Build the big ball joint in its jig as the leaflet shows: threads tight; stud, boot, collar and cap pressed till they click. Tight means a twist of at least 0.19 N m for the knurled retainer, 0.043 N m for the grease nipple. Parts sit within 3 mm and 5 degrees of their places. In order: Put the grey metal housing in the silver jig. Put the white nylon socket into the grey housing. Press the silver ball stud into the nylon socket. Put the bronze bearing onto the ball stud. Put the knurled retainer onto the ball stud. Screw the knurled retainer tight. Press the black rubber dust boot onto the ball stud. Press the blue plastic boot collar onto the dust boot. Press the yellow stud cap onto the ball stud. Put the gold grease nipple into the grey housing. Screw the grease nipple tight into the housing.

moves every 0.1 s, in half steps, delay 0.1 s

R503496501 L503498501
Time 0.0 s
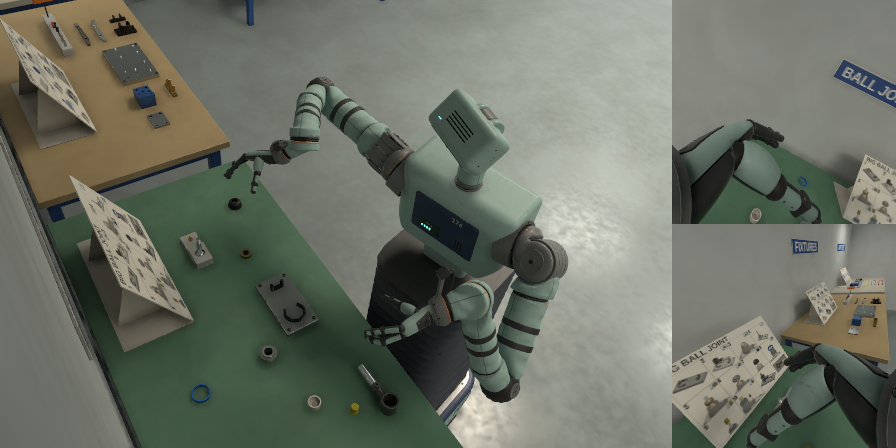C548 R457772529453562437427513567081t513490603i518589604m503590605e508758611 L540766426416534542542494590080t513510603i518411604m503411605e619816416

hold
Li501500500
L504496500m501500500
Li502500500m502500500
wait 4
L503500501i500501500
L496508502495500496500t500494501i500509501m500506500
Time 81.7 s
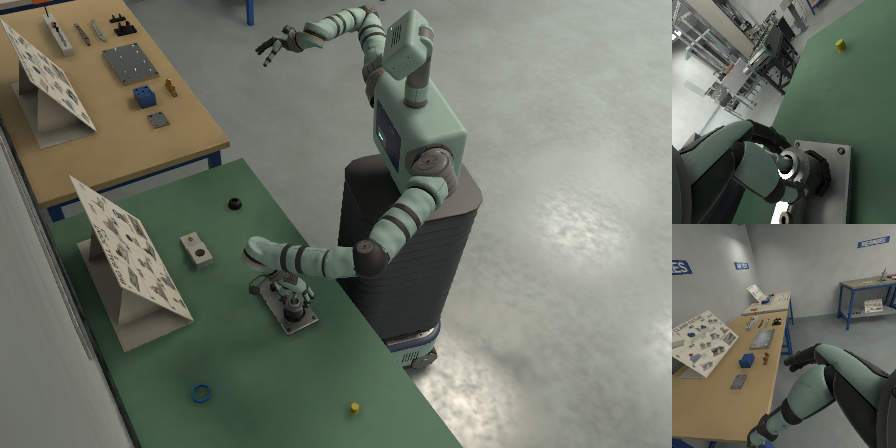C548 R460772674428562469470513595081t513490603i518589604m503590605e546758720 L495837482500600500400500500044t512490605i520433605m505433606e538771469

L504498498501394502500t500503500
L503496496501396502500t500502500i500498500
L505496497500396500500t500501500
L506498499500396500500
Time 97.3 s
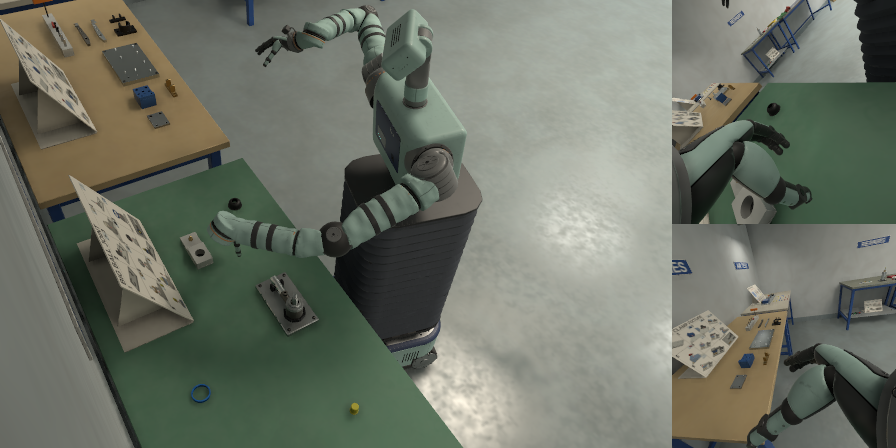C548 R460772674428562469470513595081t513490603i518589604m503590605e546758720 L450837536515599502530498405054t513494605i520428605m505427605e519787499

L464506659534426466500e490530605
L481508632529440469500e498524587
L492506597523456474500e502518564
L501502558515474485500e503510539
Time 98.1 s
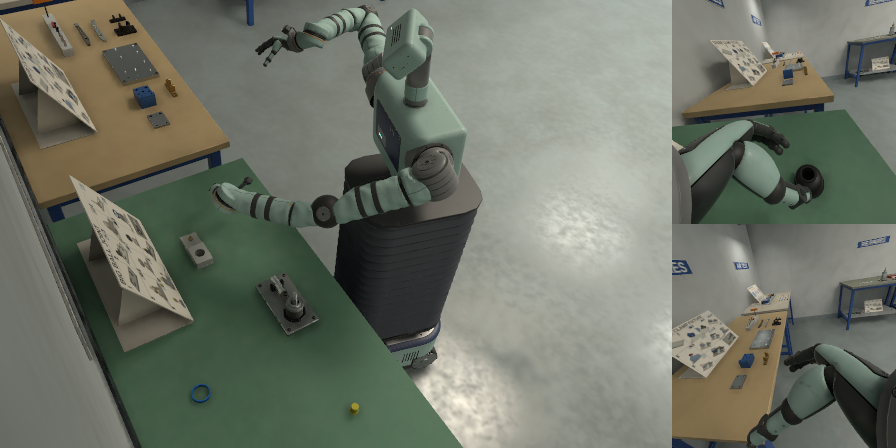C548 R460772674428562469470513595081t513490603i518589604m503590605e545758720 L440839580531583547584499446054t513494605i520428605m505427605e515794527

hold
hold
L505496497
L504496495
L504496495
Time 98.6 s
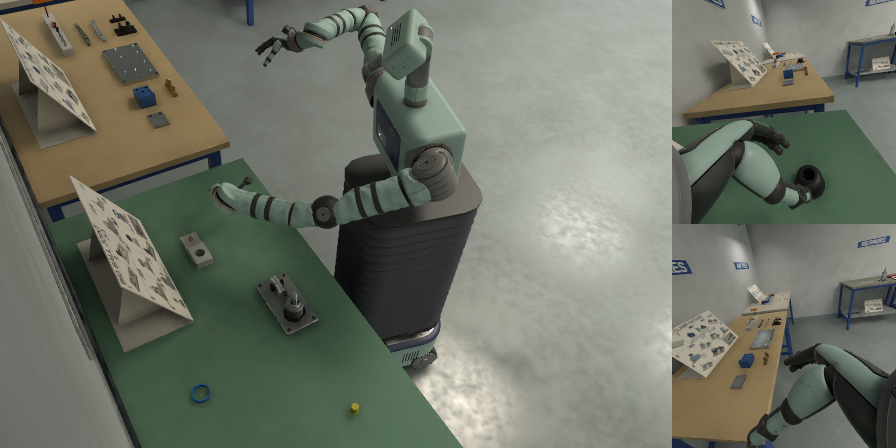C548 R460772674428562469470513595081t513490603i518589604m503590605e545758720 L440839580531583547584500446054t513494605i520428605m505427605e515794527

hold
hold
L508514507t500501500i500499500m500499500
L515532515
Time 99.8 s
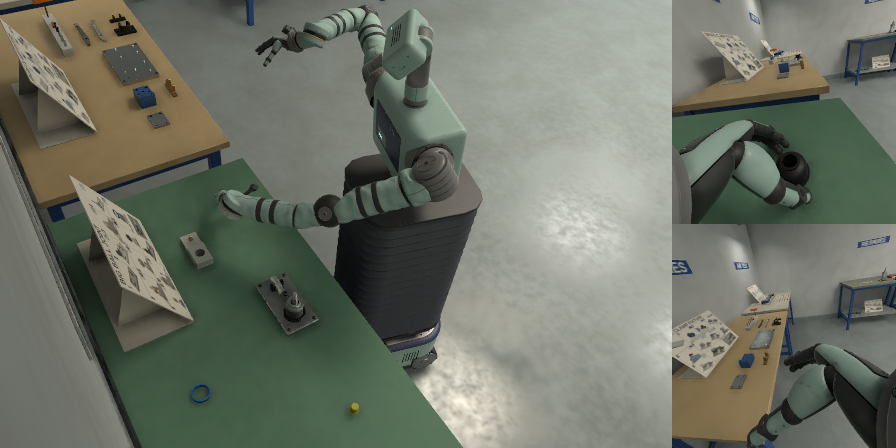C548 R460772674428562469470513595081t513490603i518589604m503590605e545758720 L443850585530583547584500446055t513495605i520427605m506427605e517798531

Lt500498500i500503500m500503500
Lt500496500i500505500m500505500
hold
Lt500496500i500505500m499505500
Lt500496500i500505500m499505500
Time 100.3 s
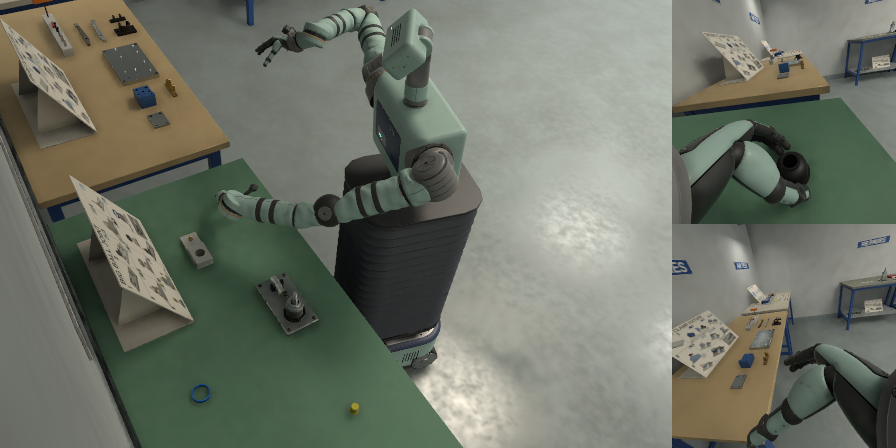C548 R460772674428562469470513595081t513490603i518589604m503590605e545758720 L443850585530583547584500446049t513492605i520431605m506429605e517798532

Lt500496500i500505500m499505500
Lt500496500i500505500
Lt500496500i500505500m500505500
Lt500496500i500506500
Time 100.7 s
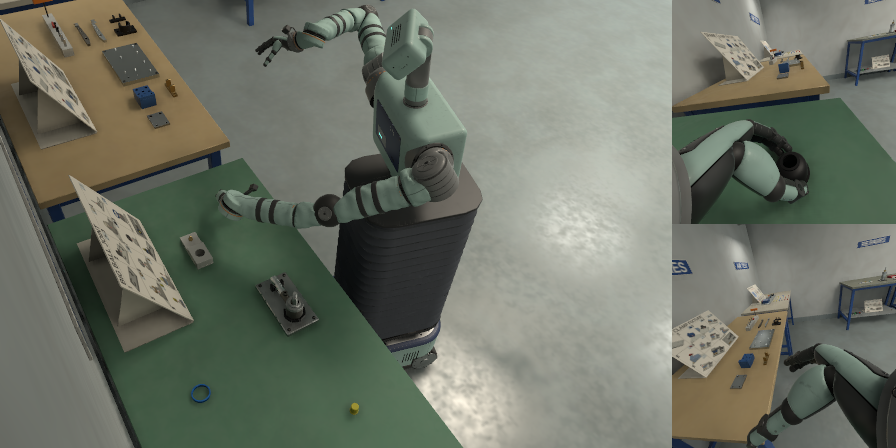C548 R460772674428562469470513595081t513490603i518589604m503590605e545758720 L443850585530583547584500446040t513487605i520437605m506432605e517798532

Lt500496500i500506500m499505500
Lt500501500i499500500m499505500
Lm499505500
hold
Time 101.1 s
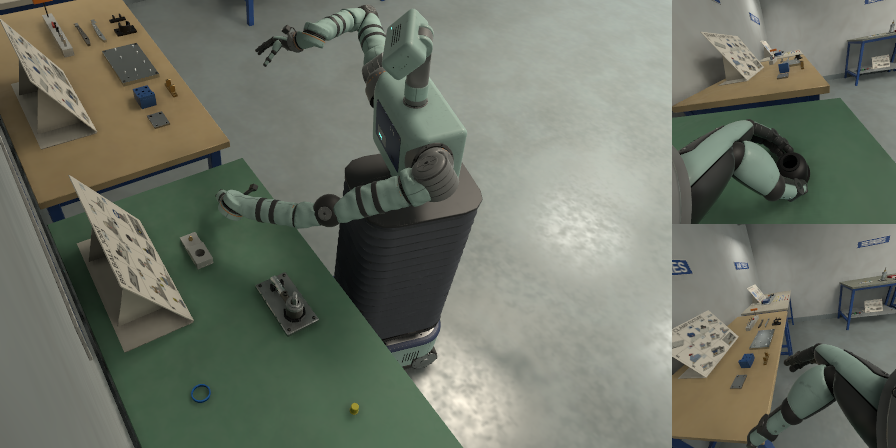C548 R460772674428562469470513595081t513490603i518589604m503590605e545758720 L443850585530583547584500446036t513487605i520439606m506436605e517798532

Lm500505500
Lm500505500
hold
Lt500496500i500502500m499501500
Lt500491499i500504499m499502499
Lt501487498i500506499m499504499
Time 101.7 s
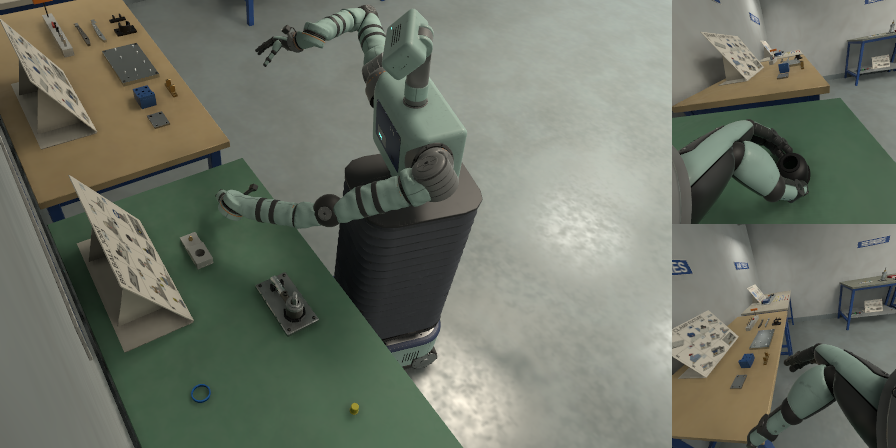C548 R460772674428562469470513595081t513490603i518589604m503590605e545758720 L443850585530583547584500446035t513487605i520440606m506439605e517798532

Lm499505499
Lt501489498i499507498m499507498
hold
hold
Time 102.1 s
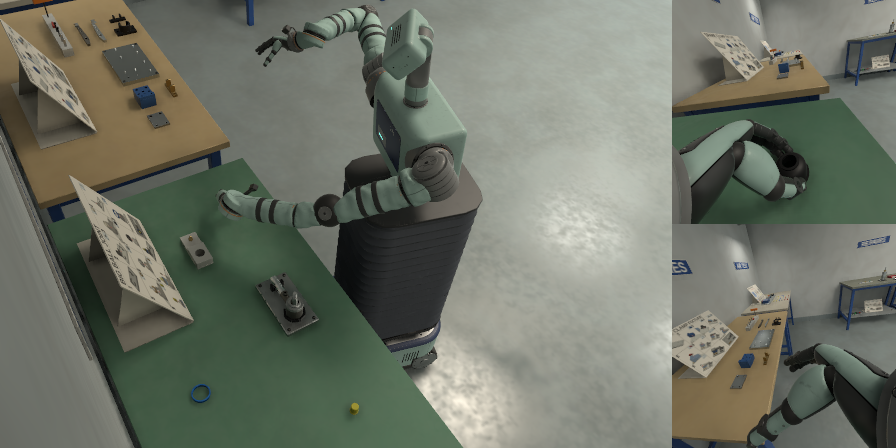C548 R460772674428562469470513595081t513490603i518589604m503590605e545758720 L443850585530583547584500446031t513484604i520441605m505439605e517798532

L505478493i500506499m500506499e500502475
L509460482500498500500e507512449
L519456454499494503500e522526421
L529458426497488506500t500490498i499505499e536532402
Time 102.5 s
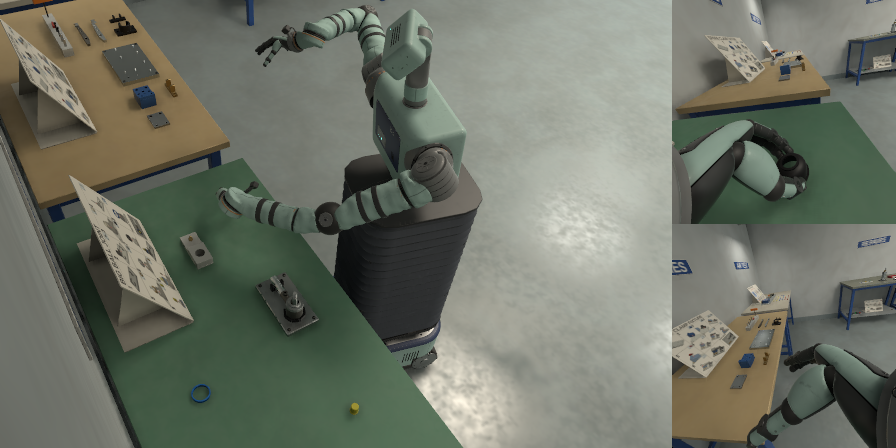C548 R460772674428562469470513595081t513490603i518589604m503590605e545758720 L444845582529584547585500447029t513484604i520442605m505440605e518799526

L538462412495486507500e547528396
L542466408495486507500
L545470406495486507500
L545470406495486507500
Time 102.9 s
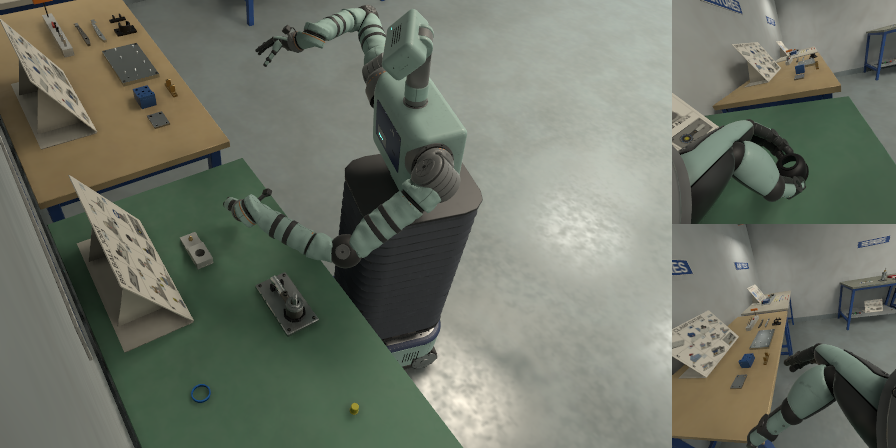C548 R460772674428562469470513595081t513490603i518589604m503590605e546758720 L452838563519587545590503456028t513483604i520442605m505441605e528806503

L549470409496486505500
L553468411496486502500
L554466410498486501500
L554466410500488500500
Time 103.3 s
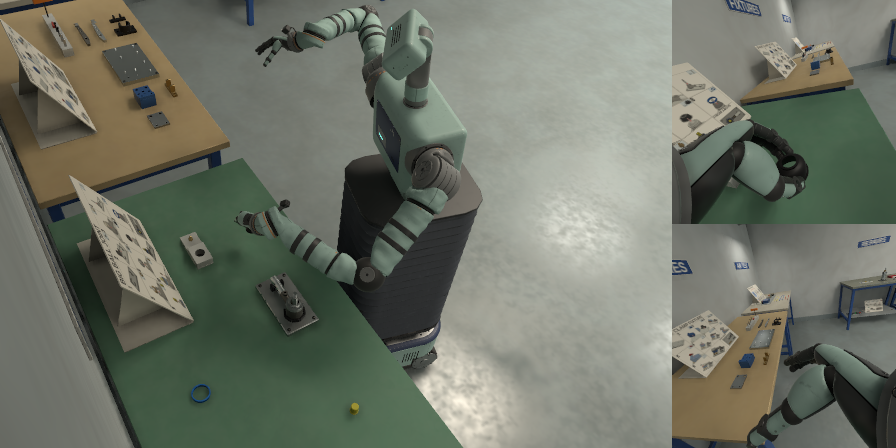C548 R460772674428562469470513595081t513490603i518589604m503590605e546758721 L463831544510589544594506467028t513482604i520442605m505441605e543806484

L552466409503490496500e564480441
L550466410504492495500e563478449
L549468409504494495500
L548470407506496495500t501490499i499506499m500506499
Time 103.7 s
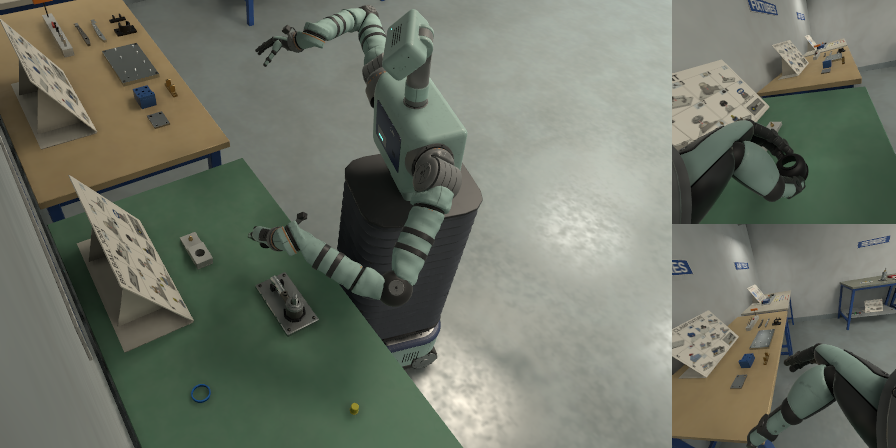C548 R460772674428562469470513595081t513490603i518589604m503590605e546758721 L475825524508588546597505474028t513482604i520443605m505441605e558802471

L547472405506496495500
L546474403506498495500
L545478404507498496500
L542480403507498496500e552476482
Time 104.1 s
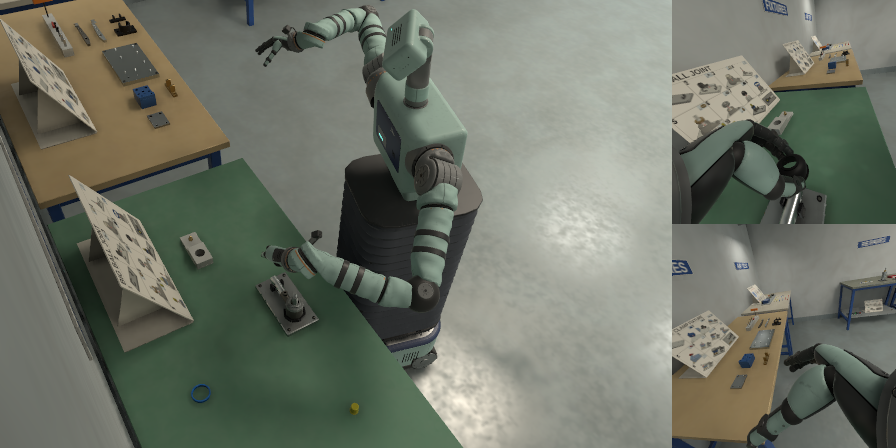C548 R460772674428562469470513595081t513490603i518589604m503590605e546758721 L485819504510586550597502477027t513483605i519443605m506442605e572794462

L540484404504498495500e545480487
L538490410504498495500
L529498431504498498500
L519506454502498499500
